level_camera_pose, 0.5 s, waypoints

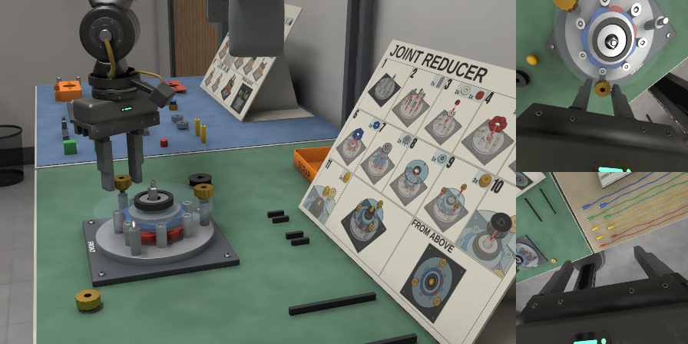R -9 28 303, 0 100 0, 15 0 -99, 110. L -195 315 843, 0 100 0, -70 0 -71, 36. Base. Camera 398, 0 34 94, 100 -1 0
R498507326500600500515500401110 L451579461500600500430500429036 B500500500

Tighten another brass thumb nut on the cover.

L451579460500600500463500407000
